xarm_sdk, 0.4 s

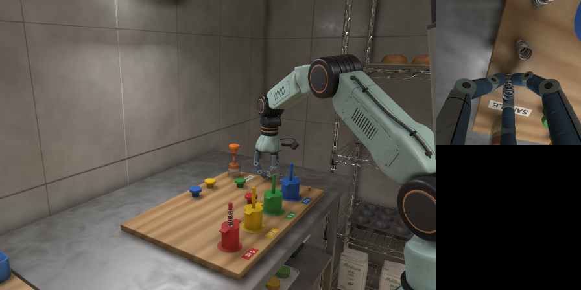R 523 -294 48, -1 0 -100, 10 99 0, 10, tips 0 -13 146, 12 6 146, -11 6 147. Base. Camera -92 721 477, 62 -74 -26, -76 -64 0
arm.set_servo_cartesian([523.0, -294.5, 48.5, 179.9, -0.5, 174.1])
arm.set_gripper_position(61)
arm.move_thumb(0.0, -13.1, 146.2)
arm.move_index(11.7, 6.3, 146.1)
arm.move_middle(-11.1, 6.4, 146.7)
base.move(0.0, 0.0, 0.0)

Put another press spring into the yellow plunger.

arm.set_servo_cartesian([513.0, -274.0, 113.5, 179.9, -0.5, 174.1])
arm.set_gripper_position(0)
arm.move_thumb(0.0, -5.8, 142.6)
arm.move_index(0.4, 0.7, 140.1)
arm.move_middle(0.1, 0.0, 140.1)
base.move(-0.2, 0.2, 0.0)
